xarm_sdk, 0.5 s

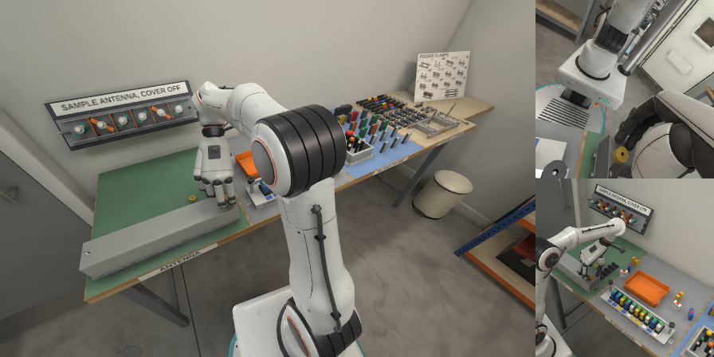R 462 118 108, -1 1 -100, -98 22 1, 32, tips 21 40 176, 34 93 178, 9 93 178, -14 57 93, -30 55 83. Base. Camera 18 130 611, 67 -23 -71, -32 -95 0
arm.set_servo_cartesian([461.9, 117.9, 108.1, 179.5, 0.3, -102.7])
arm.set_gripper_position(201)
arm.move_thumb(20.9, 39.9, 176.2)
arm.move_index(34.0, 93.4, 178.1)
arm.move_middle(9.0, 93.5, 177.7)
arm.move_ring(-13.7, 57.4, 93.5)
arm.move_little(-30.0, 54.8, 82.9)
base.move(0.0, 0.0, 0.0)

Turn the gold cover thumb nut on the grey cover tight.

arm.set_servo_cartesian([461.3, 121.5, 115.3, 179.2, 0.1, -43.3])
arm.set_gripper_position(202)
arm.move_thumb(21.0, 39.7, 176.2)
arm.move_index(33.9, 93.2, 178.0)
arm.move_middle(9.0, 93.4, 177.7)
arm.move_ring(-13.8, 57.4, 93.7)
arm.move_little(-30.2, 55.5, 84.4)
base.move(-0.1, -0.1, 0.0)
